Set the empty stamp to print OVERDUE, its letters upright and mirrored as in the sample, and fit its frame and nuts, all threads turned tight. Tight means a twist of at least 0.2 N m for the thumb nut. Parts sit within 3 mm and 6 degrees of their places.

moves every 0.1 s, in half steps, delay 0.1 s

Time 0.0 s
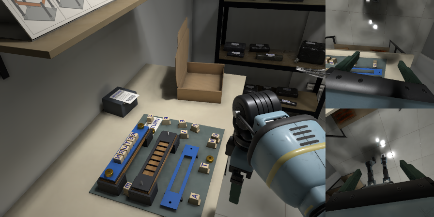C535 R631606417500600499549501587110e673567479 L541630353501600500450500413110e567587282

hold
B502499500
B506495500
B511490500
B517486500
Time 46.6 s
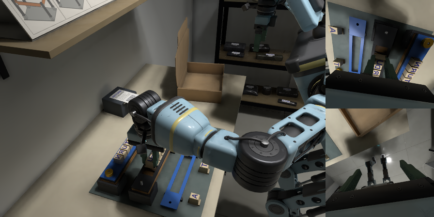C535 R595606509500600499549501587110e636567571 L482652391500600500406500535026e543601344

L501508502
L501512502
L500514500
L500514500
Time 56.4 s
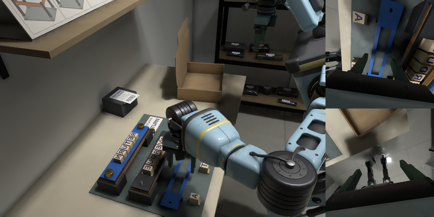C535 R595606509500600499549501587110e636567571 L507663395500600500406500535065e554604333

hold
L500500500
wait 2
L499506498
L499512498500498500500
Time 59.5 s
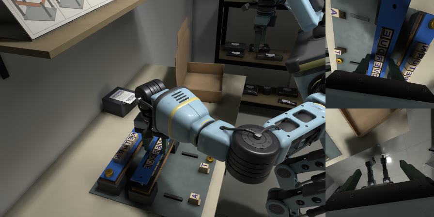C535 R595606509500600499549501587110e636567571 L486650403500600500406500535051e541599348

hold
L502502499
L502504499
L500504500
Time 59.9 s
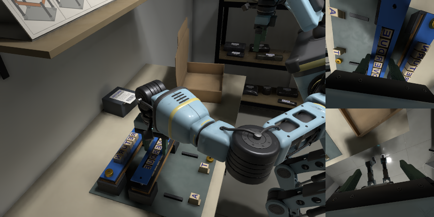C535 R595606509500600499549501587110e636567571 L486651403500600500406500535051e541599348

L500504500
L500508500500502500500
L500510500
L500512500
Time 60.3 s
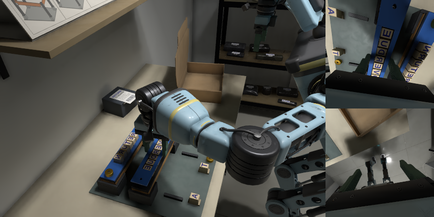C535 R595606509500600499549501587110e636567571 L486653403500600500406500535051e541600348

L500512500
L500514500
L500516500
L500514500
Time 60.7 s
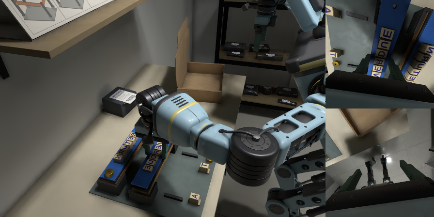C535 R595606509500600499549501587110e636567571 L486656403500600500406500535051e541601348

L500510500
hold
hold
hold
L500502500500500500511
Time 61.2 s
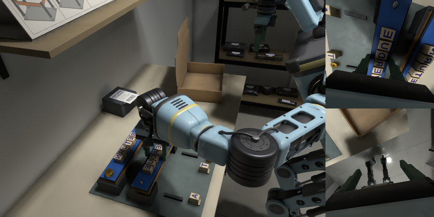C535 R595606509500600499549501587110e636567571 L486657403500600500406500535051e541601348

hold
hold
hold
L501490502
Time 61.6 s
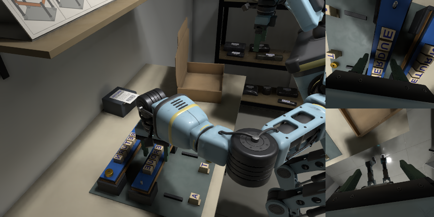C535 R595606509500600499549501587110e636567571 L486657403500600500406500535062e541601348

L501472502
L500458506500490500475
L498456515500474500500
L496468530500454500500e485484523
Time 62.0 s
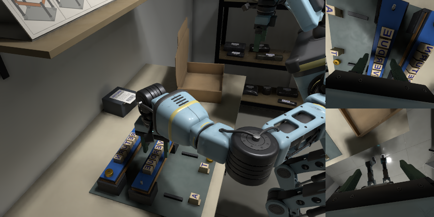C535 R595606509500600499549501587110e636567571 L486652403500600500405500532056e540600348

L493486545500428500500e480486532
L493498558500408500500e474490542
L492500564500400500500e474494548
L492498564500398500500e474494550
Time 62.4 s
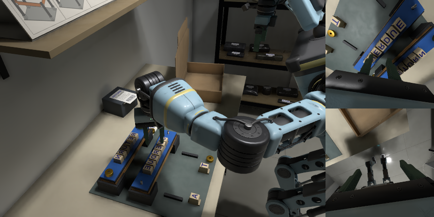C535 R595606509500600499549501587110e636567572 L485648414500600500404500473037e535597358

L492500564502396499500e475494552
L490500565502396499500e477492554
L490500565500396500500e479492555
L492500564500396500500e482494557
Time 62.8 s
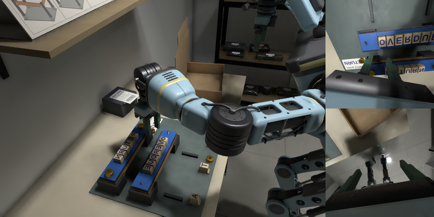C535 R595606509500600499549501587110e636567571 L483648429500600500452500412037e530595370

L493500566501396502500e482496558
L492500564501398502500e485496560
L492500562502400499500e489494559
L492510554502414499500e492496550
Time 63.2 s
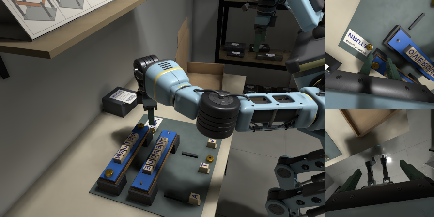C535 R595606509500600499549501587110e636567571 L481648441500600499519499402037e527595380

L494530539501436502500
L496554524501460502500
L498572509500482500500
L499568502
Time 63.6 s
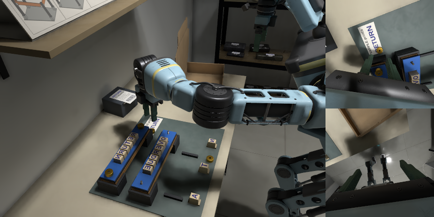C535 R595606509500600499549501587110e636567571 L480655451500600500564500423037e526597389

L500546500
L500522500
L500508500
hold
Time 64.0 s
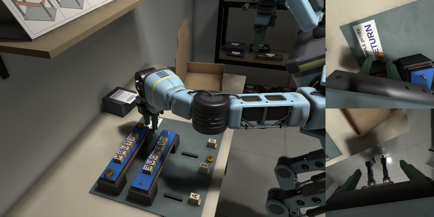C535 R595606509500600499549501587110e636567571 L480665451500600500566500425037e526602390

hold
hold
L502506499
L504514499
L502522499
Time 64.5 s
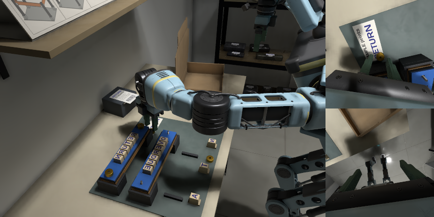C535 R595606509500600499549501587110e636567571 L480666451500600500565500424037e526603389

L500522500
L500516500
L500510500
hold
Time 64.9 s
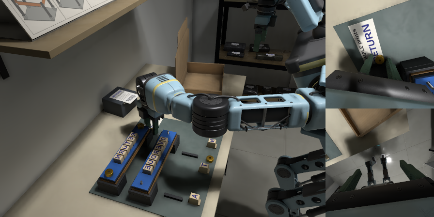C535 R595606509500600499549501587110e636567571 L480670451500600500565500424037e526604389

L500502500500500500475
hold
hold
hold
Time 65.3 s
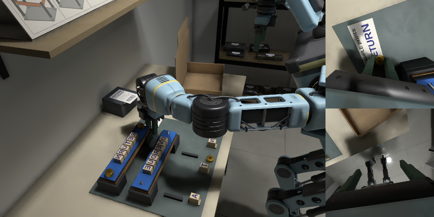C535 R595606509500600499549501587110e636567571 L480671451500600500565500424025e526605389

L500498500
L500482500
L500460500e501474498
L502428499
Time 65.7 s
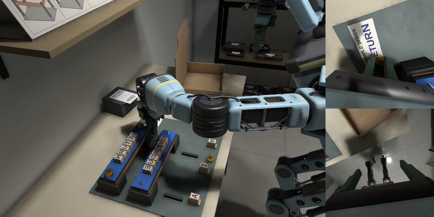C535 R595606509500600499549501587110e636567571 L480668451500600500565500424025e526602389

L503406495500494500500
L514414482500478500500
L528434464500458500500
L542462441502432499500e517480423
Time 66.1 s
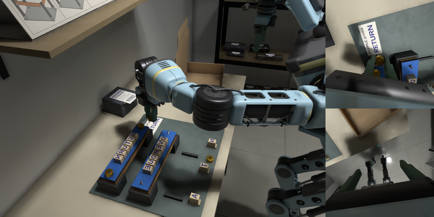C535 R595606510500600499549501587110e636567572 L482650448500600500574500433025e527594383

L552488424502414499500e523488407
L556500423499412498500e527500408
L550502433499420498500e528502424
L533504454499444498500
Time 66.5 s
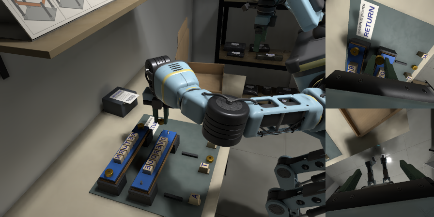C535 R595606509500600499549501587110e636567571 L492647434499600500598501480025e531593368

L517506477499472498500
L505502495
hold
L500500500500500500500
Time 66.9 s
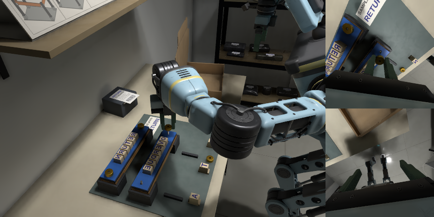C535 R595606509500600499549501587110e636568571 L497648428500600500600500507025e534594361

hold
L500500500
L500508508
L499516519
L498518517
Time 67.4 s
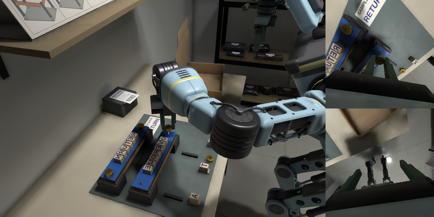C535 R595606509500600499549501587110e636568571 L497649430500600500600500507025e533594362

L498516507
L500514500
L501510498
L499508498
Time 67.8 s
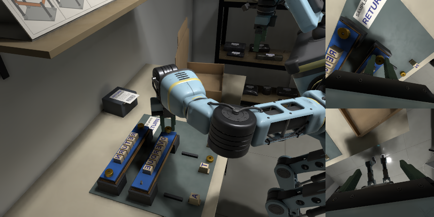C535 R595606509500600499549501587110e636568571 L497652431500600500600500507025e533595363

L499508498
hold
L500502500
hold
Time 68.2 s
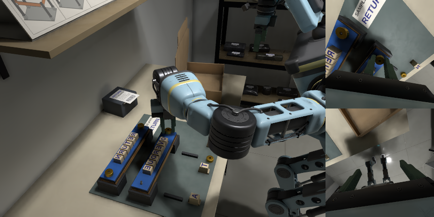C535 R595606509500600499549501587110e636568571 L497654430500600500600500507025e533596362

hold
L500502500
L500506500500508500500
L500508500500550500500
L500508500500594500500e501500498
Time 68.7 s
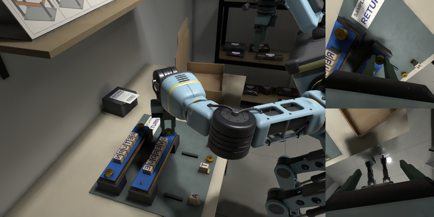C535 R595606509499600499549501587110e636568571 L497654430500600500600500492025e533596362

L500508500500614500500
L500508500500616500500
L500508500500618500500
L498508501498618501500e499502498
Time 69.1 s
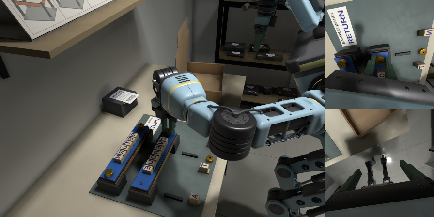C535 R595606509499600499549501587110e636567571 L497654430500600500558500418025e533597362

L498508501498616501500e500498500
L498508501500618500500e500502500
L498508501500618500500e500504500
L498508501498616501500e500504500
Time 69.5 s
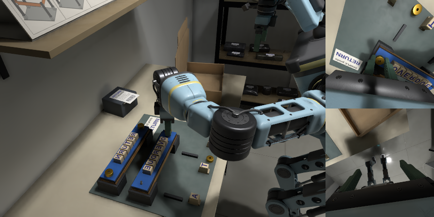C535 R595606509499600499549501587110e636567571 L497654430500600500474500404025e533597362

L498508501498618501500e500504500
L498508501498620501500e500504500
L499508502500618500500e499504502
L499508502498618501500e499504502
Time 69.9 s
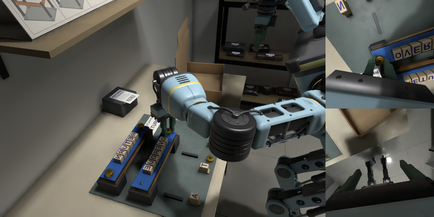C535 R595606509499600499549501587110e636567571 L497654430500600500409500459025e533597362

L501508502498618501500e499504502
L501508502500618500500e499504502
L501508502500618500500e499504502
L501508502500618500500e499504502
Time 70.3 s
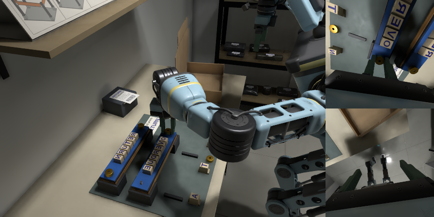C535 R595606509499600499549501587110e636567571 L497654430500600500411500545025e533598362

L501508502500618500500e499506502
L501508502498620501500e499504498
L502508501498618501500e501504498
L502508501500618500500e499506502
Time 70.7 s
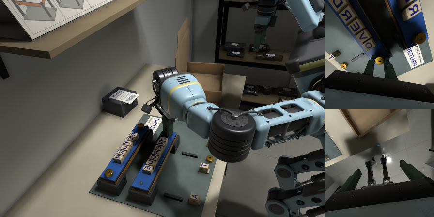C535 R595607509500600499549501587110e636567571 L497654430499600500468500595025e533598362

L501508502499618498500e500504500
L500508500498618499500e500504500
L502508499498618501500e499504502
L502508499500612500500e499504502
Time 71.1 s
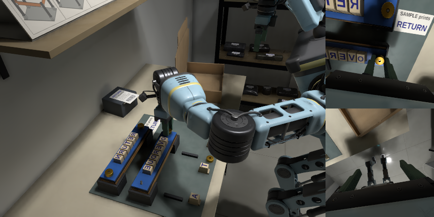C535 R595606509499600499549501587110e636567571 L497654430500600500553500585025e533599362

L500508500499570498500
hold
hold
hold
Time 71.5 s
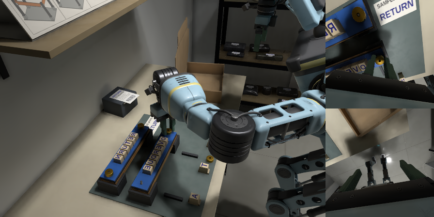C535 R595606509500600499549501587110e636567572 L497654430500600500583500556025e533599362

L500508500500502500510
L500508500500502500509
hold
hold
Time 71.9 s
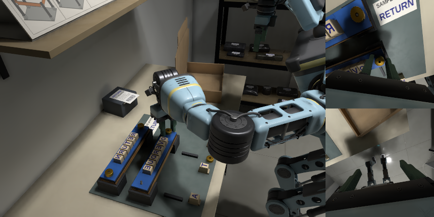C535 R595606509500600499549501587110e636567572 L497655431500600500583500555034e533599362

L501498498500472500500
L499494498500426500500
L500494500500396500500e499494502
L501496502500386500500
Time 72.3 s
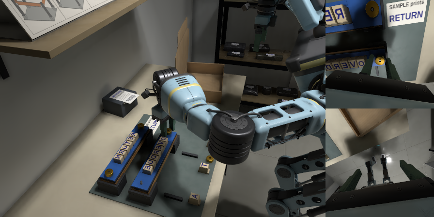C535 R595606509500600499549501587110e636567572 L497655430500600500549500587034e533599362

L501498502500384500500
L500500500502384499500e500494500
L500502500502384499500
L500500500500384500500
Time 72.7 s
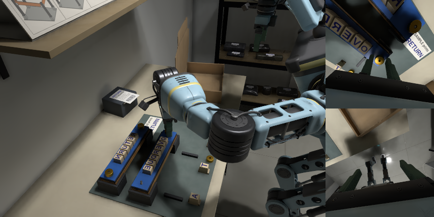C535 R595606509499600499549501587110e636567571 L497654430500600500463500593034e533598362

L500500500500384500500
L500500500500384500500e500494500
L500500500502384499500
L500498500502382499500
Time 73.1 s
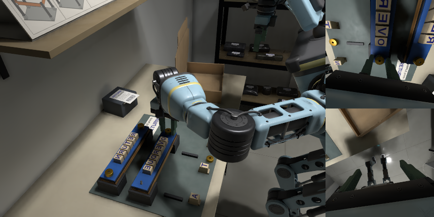C535 R595606509500600499549501587110e636567571 L497654431500600500405500530034e533598362

L499502498500384500500e500496500
L500502500500384500500
L501500502502384499500
Re502500499 L500500500502384499500e500496500
